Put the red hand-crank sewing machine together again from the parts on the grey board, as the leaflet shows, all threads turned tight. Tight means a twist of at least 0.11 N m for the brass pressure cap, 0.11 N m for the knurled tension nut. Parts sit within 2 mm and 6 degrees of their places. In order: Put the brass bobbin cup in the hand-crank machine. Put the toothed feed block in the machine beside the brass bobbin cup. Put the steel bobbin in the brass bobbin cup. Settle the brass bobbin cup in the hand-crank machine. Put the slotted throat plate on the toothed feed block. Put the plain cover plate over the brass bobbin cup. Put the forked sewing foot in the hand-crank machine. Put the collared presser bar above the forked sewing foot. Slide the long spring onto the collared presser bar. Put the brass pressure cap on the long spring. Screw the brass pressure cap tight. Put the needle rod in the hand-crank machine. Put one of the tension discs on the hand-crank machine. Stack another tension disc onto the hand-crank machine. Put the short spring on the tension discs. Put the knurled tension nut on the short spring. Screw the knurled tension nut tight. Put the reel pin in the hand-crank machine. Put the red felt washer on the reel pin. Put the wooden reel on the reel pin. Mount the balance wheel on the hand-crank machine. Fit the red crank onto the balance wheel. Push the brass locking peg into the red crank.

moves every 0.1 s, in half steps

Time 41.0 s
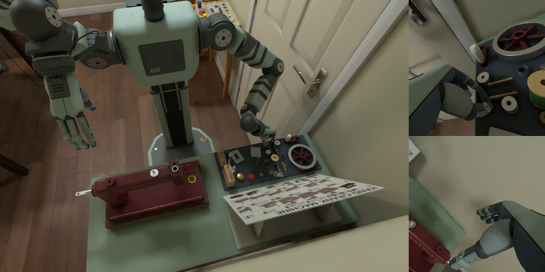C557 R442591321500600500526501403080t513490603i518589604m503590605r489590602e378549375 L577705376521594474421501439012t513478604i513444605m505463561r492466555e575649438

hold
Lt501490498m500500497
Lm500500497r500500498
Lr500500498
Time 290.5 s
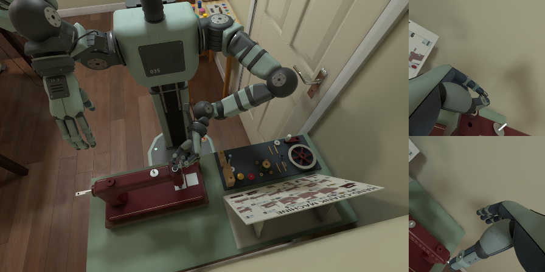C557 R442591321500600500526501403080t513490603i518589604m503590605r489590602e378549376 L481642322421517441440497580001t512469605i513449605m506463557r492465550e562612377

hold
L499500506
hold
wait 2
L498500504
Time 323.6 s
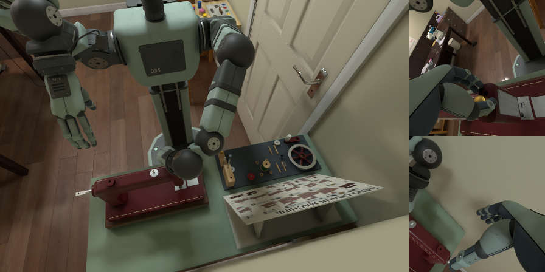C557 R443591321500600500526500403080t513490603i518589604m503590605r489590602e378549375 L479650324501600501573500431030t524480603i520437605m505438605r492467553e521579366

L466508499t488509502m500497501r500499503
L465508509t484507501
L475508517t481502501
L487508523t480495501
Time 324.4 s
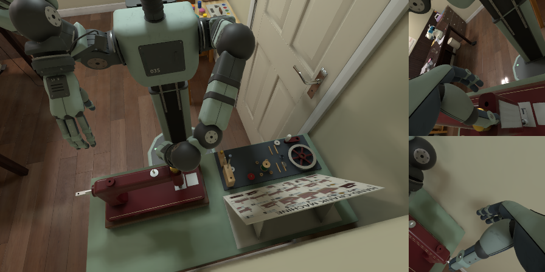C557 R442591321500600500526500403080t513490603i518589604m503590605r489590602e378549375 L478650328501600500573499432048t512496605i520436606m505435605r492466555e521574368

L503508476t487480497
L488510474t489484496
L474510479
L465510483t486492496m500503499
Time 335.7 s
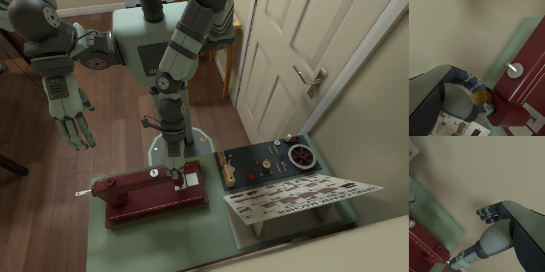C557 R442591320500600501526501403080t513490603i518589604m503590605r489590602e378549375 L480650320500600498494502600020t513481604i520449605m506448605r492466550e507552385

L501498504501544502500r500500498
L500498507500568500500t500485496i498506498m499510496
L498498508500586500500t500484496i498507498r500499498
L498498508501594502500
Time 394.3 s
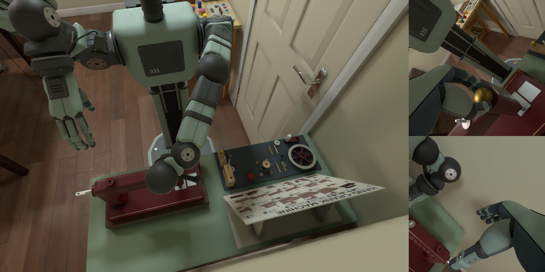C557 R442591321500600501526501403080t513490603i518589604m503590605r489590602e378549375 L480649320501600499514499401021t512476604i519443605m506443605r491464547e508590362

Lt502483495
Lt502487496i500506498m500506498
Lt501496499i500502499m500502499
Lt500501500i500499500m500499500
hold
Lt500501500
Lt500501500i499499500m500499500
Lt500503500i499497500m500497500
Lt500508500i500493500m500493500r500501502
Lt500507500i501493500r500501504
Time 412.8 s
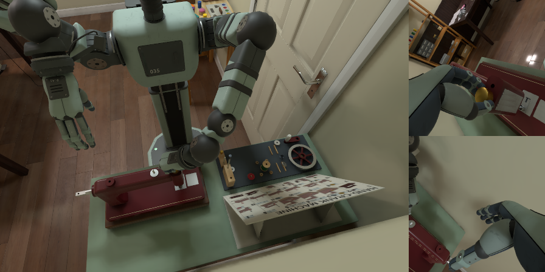C557 R442591320500600501526501403080t513490603i518589604m503590605r489590602e378549376 L480650320500600500599500488022t516479604i520443605m504445606r491464547e533569373

Lt500501500m500499500
Li500499500m500499500
Lt500503500i500497500m500497500
Lt498508500i500492500m501491500r500501503
Lt497507500m501489499r500502505
Lt497504500m501493499r500502506
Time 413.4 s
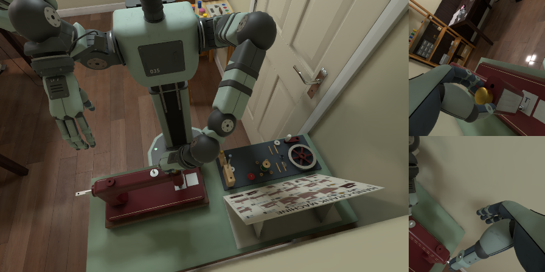C557 R442591321500600500526501403080t513490603i518589604m503590605r489590602e378549376 L481650321500600500599500488036t515485604i520437606m504437606r492465549e533569373

Li500499500m501498500r500501505
hold
L499496503t499500500r500500502
L501486504m500501500
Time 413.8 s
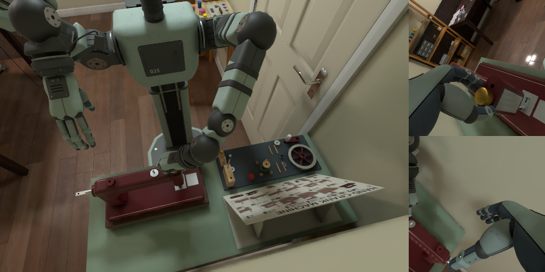C557 R442591320500600501526501403080t513490603i518589604m503590605r489590602e378549375 L480649321500600500599500488038t513486604i520435606m505435606r492466554e533569373

L501474504r500500501
L502468503
L505468504
L514474507500498500500
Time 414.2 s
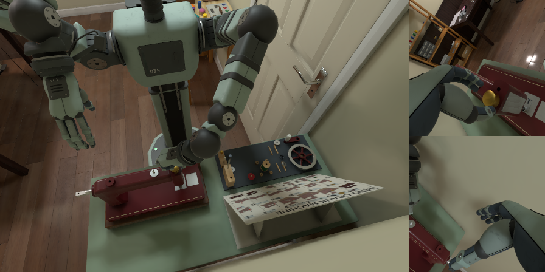C557 R442591321500600500526501403080t513490603i518589604m503590605r489590602e378549375 L481643321500600500599500488038t513486604i520435606m505435605r492466555e533566375

L528480513500496500500
L545486521500492500500
L560492525500490500500
L576504531500486500500
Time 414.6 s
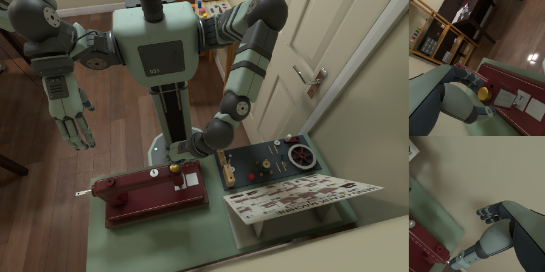C557 R442591320500600501526501403080t513490603i518589604m503590605r489590602e378549375 L490640324500600500600500493038t513486604i520435606m505435605r492466555e539562380

L585514534500482500500
L585528534500480500500
L581540535499478498500
L577548533501478497500
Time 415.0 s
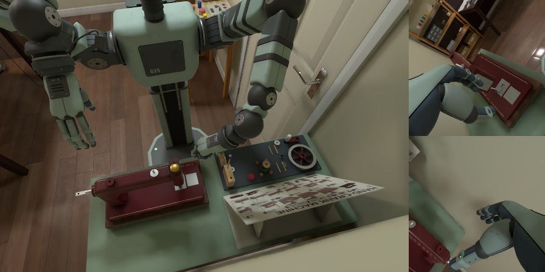C557 R442591321500600500526501403080t513490603i518589604m503590605r489590602e378549375 L508647332500600499600500509038t513486604i520435606m505435605r492466555e550560389

L572550532502480499500e546516522
L563544530500486500500
L554536527500490500500
L542524520499492498500
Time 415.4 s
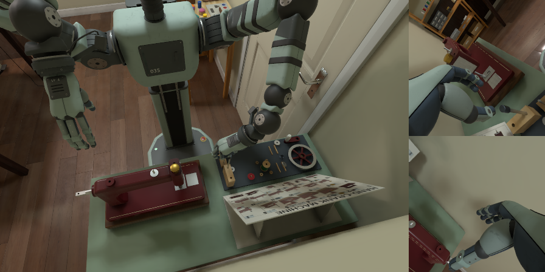C557 R442591321500600500526501403080t513490603i518589604m503590605r489590602e378549375 L523657338501600500598500521038t513486604i520435606m505435605r492466555e559563394

L530516516
L514506510502498499500
hold
L498500501
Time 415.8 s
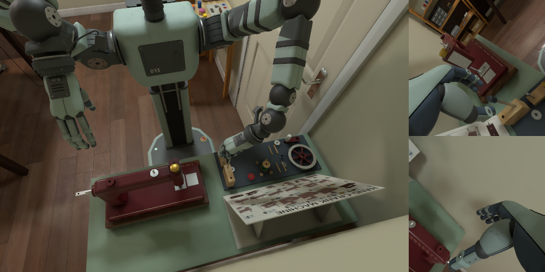C557 R442591321500600500526501403080t513490603i518589604m503590605r489590602e378549375 L527659340501600500597499523038t513486604i520435606m505435605r492466555e561564395

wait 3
L498498501
hold
L498498501
hold
hold
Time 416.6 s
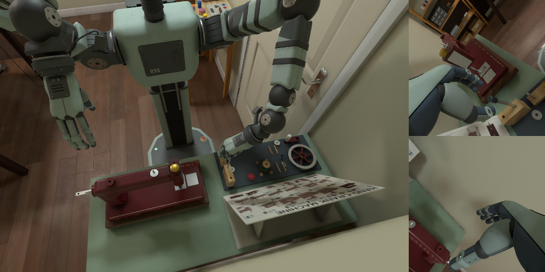C557 R442591321500600500526501403080t513490603i518589604m503590605r489590602e378549375 L527659339501600500597499523038t513486604i520435606m505435605r492466555e561564395

Lt500498500i500503500m500502500
Lt500495500i500505500m500505500
Lm500505500
Lt500499500i499502500m500501500
Lt500494499i499504499m500503499r500500499
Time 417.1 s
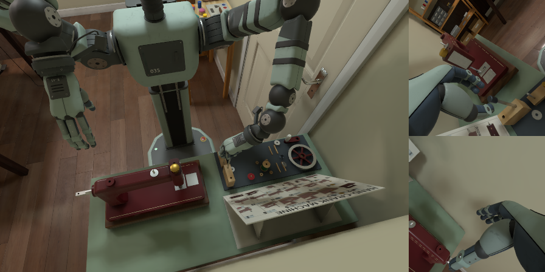C557 R442591321500600500526501403080t513490603i518589604m503590605r489590602e378549375 L527659339501600500597499523030t513482604i520440606m505440605r492466555e561564395

Lt500499500i500501500m500501500r500500501
L499500503t500497500i500502500m500502500r500500501
L499508503498500501500t500493499i500504499m500504499r500500499
L499518503t500500501i500499500m501500500r500500499
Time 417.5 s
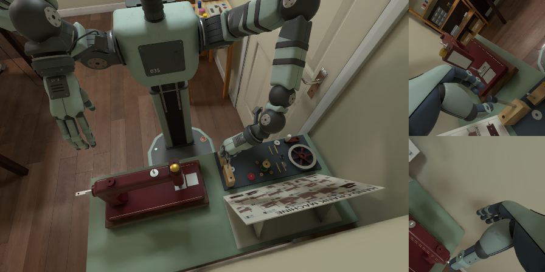C557 R442591321500600500526501403080t513490603i518589604m503590605r489590602e378549375 L527660339501600500597499523024t513479604i520443605m505442605r492466556e561564395

L499520503t500502500m500499500r500500499
L499518503r500500501
L499516503t500502500i500499500
L498512501
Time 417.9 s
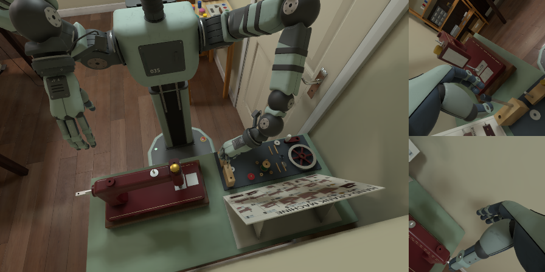C557 R442591321500600500526501403080t513490603i518589604m503590605r489590602e378549375 L527664339501600500597499523027t513480604i520441605m505441605r492466555e561567393

hold
L499500503
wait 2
Lt500498500i500502500m500502500
Lt500495500i500505500m500505500
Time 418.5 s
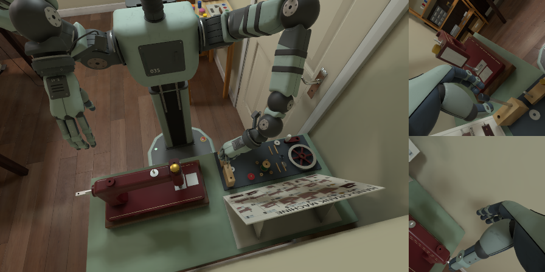C557 R442591321500600500526501403080t513490603i518589604m503590605r489590602e378549375 L527665339501600500597499523026t513480604i520441605m505441605r492466556e561567392

Lt500495500
Lt500495500i500505500m500505500
Lt500496500i500505500m500505500
Lt500496500i500505500m500505500
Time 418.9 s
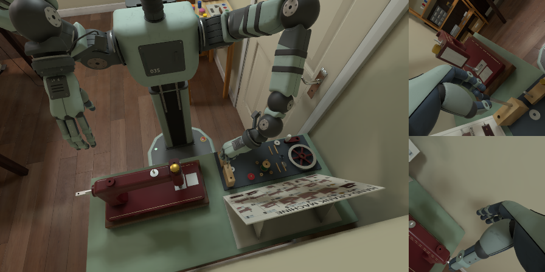C557 R442591321500600500526501403080t513490603i518589604m503590605r489590602e378549375 L527665339501600500597499523015t513475605i520447605m505447605r492466556e561567392

Lt500496500i500505500m500505500
Lt500496500i500505500m500505500
Lt500495500i500505500m500505500
Lt499500500i500505500m500501500
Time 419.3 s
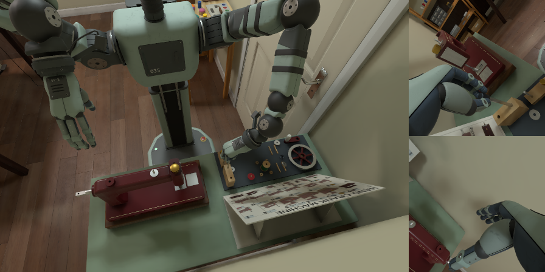C557 R442591321500600500526501403080t513490603i518589604m503590605r489590602e378549375 L527665339501600500597499523006t513472605i520453606m505452606r492466556e561567392

Lt500498499i500502499m500501499
Lt500493497i499502498m500503498r500500499
Lt501488496i499503498m500505497r500500497
Lt501487496i499504499m500506498
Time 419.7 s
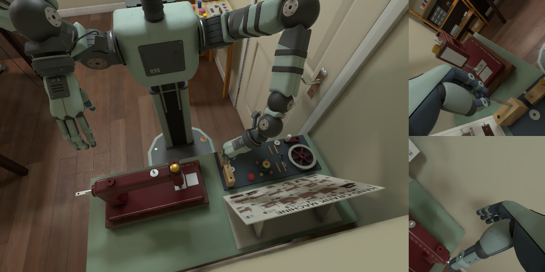C557 R442591321500600500526501403080t513490603i518589604m503590605r489590602e378549375 L527665339501600500597499523005t513471604i520454605m505453605r492466555e561567392

Li499505498
Lm499506497r500500498
Lr500500498
Lr500500498
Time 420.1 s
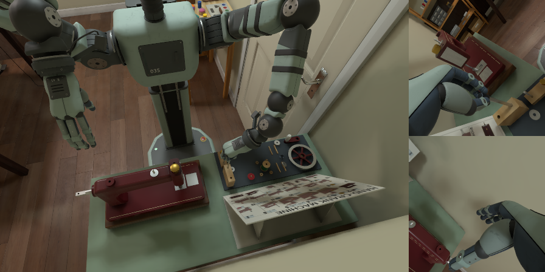C557 R442591321500600500526501403080t513490603i518589604m503590605r489590602e378549375 L527665339501600500597499523004t513470604i520454605m505453605r492466552e561567392

hold
L499496503r500500498
L499484503
L499470503
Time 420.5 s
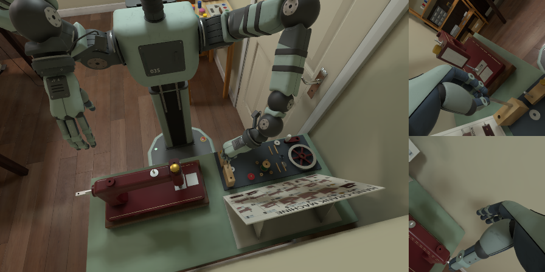C557 R442591321500600501526501403080t513490603i518589604m503590605r489590602e378549375 L527664339501600500597499523003t513470604i520454605m505453605r492466550e561566393

L499456503r500499498
L499448503
L498444501
L498444501
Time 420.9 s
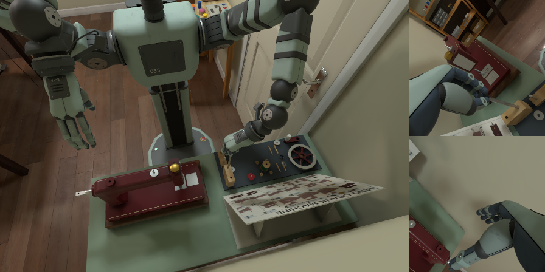C557 R442591321500600500526501403080t513490603i518589604m503590605r489590602e378549375 L527653340501600499597499523003t513470604i520454605m505453605r492465548e560561398

L499446503r500499499
L499448503
L494458502
L487462499
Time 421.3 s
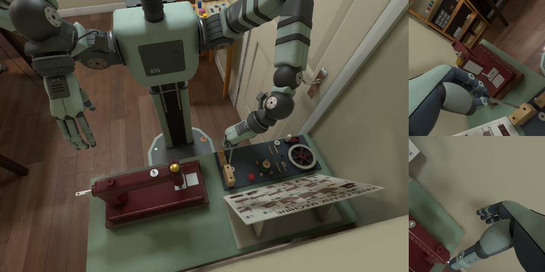C557 R442591321500600500526501403080t513490603i518589604m503590605r489590602e378549375 L526642340501600500597499523003t513469604i520454605m505453605r492464547e559556403

L475460495500502500500
L463456491500504500500
L452452489500504500500
L446450488500506500500
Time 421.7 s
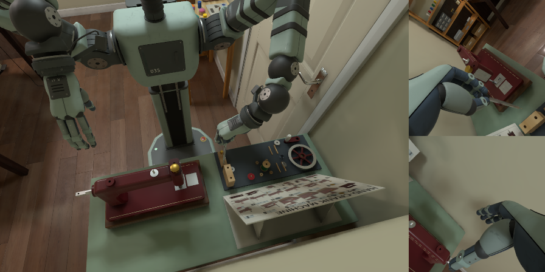C557 R442591321500600500526501403080t513490603i518589604m503590605r489590602e378549375 L519633337501600500598499521003t513469604i520454605m505453605r492464547e556553403

L443450487500508500500
L443452487498508501500
L443452487498506501500
L445450489500506500500
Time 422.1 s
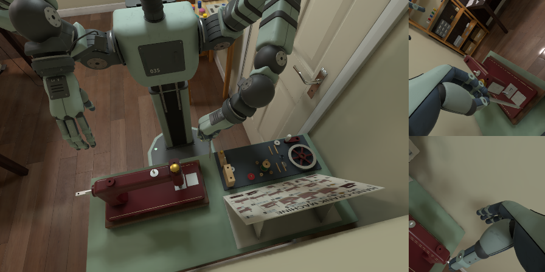C557 R442591321500600500526501403080t513490603i518589604m503590605r489590602e378549375 L506622334501600499599500515003t513469604i520454605m505453605r492464547e550550401

L446450488500508500500
L446450488500508500500
L443452487498506501500
L441456487498504501500
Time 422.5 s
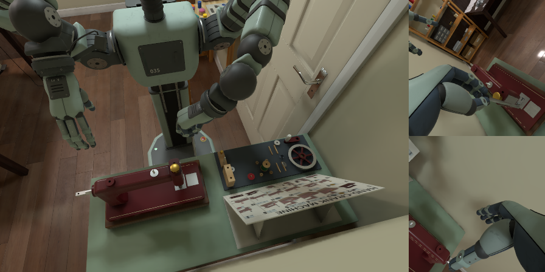C557 R442591321500600500526501403080t513490603i518589604m503590605r489590602e378549375 L494611331501600499599499510003t513469604i520454605m505453605r492464547e544549398

L440468485500504500500
L442480486500504500500
L451488487
L466494492
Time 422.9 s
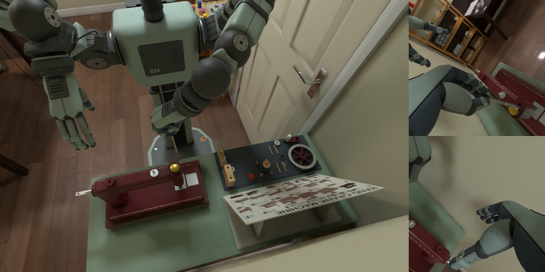C557 R442591320500600500526501403080t513490603i518589604m503590605r489590602e378549375 L481606327501600499600499507003t513469604i520454605m505453605r492464547e536549392

L484498498
hold
L502498503
hold
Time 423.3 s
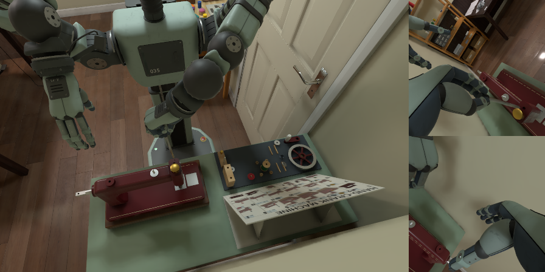C557 R442591321500600500526501403080t513490603i518589604m503590605r489590602e378549375 L479606326501600499600499508003t513469604i520454605m505453605r492464547e535550391

hold
L502504503499500503500
L503508505497500507500
L506510506497500507500
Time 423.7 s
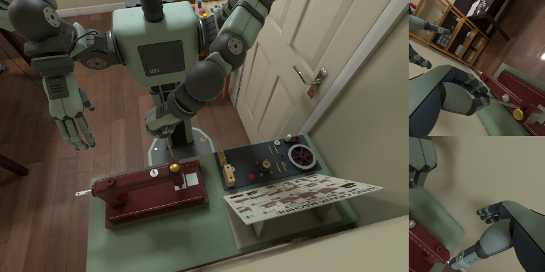C557 R442591320500600501526501403080t513490603i518589604m503590605r489590602e378549375 L479607326498600498600502508003t513469604i520454605m505453605r492464547e536550392

L506506506498500504500
L503502505
hold
hold
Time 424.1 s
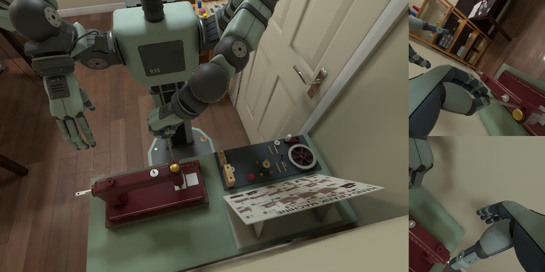C557 R442591321500600500526501403080t513490603i518589604m503590605r489590602e378549375 L480608327497600497600504507003t513469604i520454605m505453605r492464547e538550392

L499500503
L499504503498500501500e508508494
L499508503498500504500e511510495
L502506503
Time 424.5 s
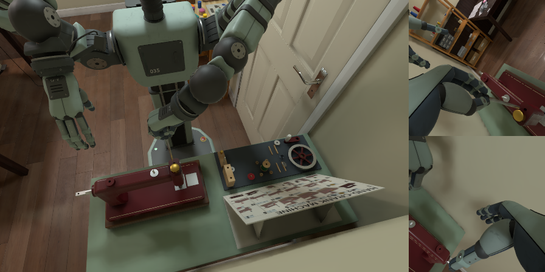C557 R442591321500600501526501403080t513490603i518589604m503590605r489590602e378549375 L479609326495600496600505507003t513469604i520454605m505453605r492464547e539551391

L502506503
hold
L499502503
L499504503
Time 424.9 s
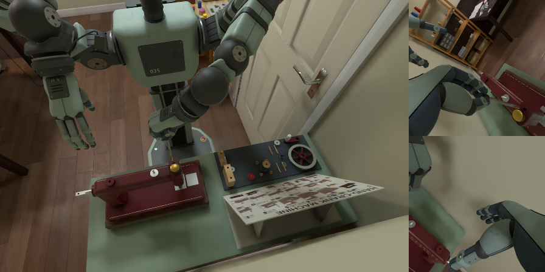C557 R442591321500600500526501403080t513490603i518589604m503590605r489590602e378549375 L479610326495600496600505507003t513469604i520454605m505453605r492464547e539552391

L499506503
L502498503
hold
hold
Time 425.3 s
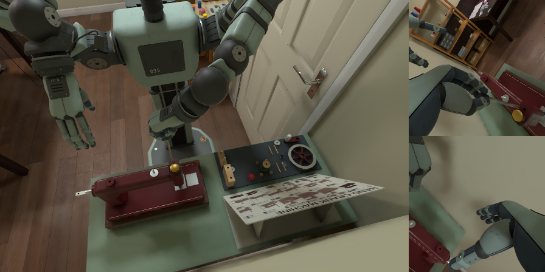C557 R442591321500600500526500403080t513490603i518589604m503590605r489590602e378549375 L479610327495600496600505507003t513469604i520455605m505453605r492464547e539552391

hold
hold
hold
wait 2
L502500503501500497500
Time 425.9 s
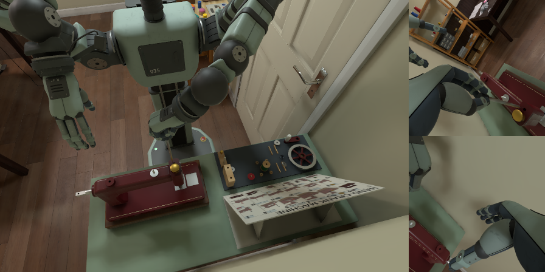C557 R442591321500600500526501403080t513490603i518589604m503590605r489590602e378549375 L479610327495600496600505507003t513469604i520455605m505453605r492464547e539551391

L503500505
L502502506
L499500506
hold
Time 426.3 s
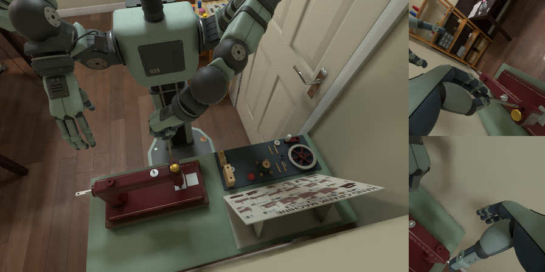C557 R442591321500600500526500403080t513490603i518589604m503590605r489590602e378549375 L479610327496600496600504507003t513469604i520455605m505453605r492464547e539551392

L498500501
hold
L500500500
L500500500
